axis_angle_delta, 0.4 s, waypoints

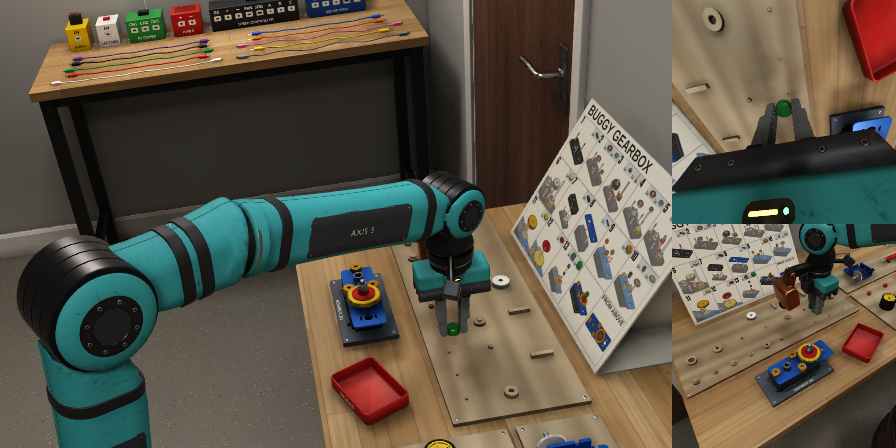R 592 -300 64, 0 0 -100, -49 87 0, 21. Camera -428 -597 928, 77 36 -53, 37 -93 -10

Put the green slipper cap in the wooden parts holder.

position: -0.8 -3.4 -4.0; rotation: -0.99 0.14 0.06 0.4; gripper: 0.0
